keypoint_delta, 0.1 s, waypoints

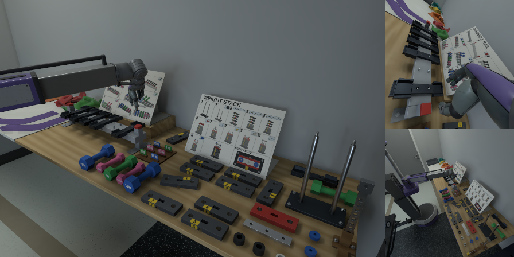R -271 409 1162, 5 100 5, -38 -3 92, 50, tips 15 15 122, 24 80 123, 7 80 123, -9 31 79, -18 32 70. Base. Camera 630, 1 41 91, 100 -2 0

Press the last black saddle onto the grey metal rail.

R520502500478499482503502499t500501500i500500500m500500500r500500499l501500500 B500500500
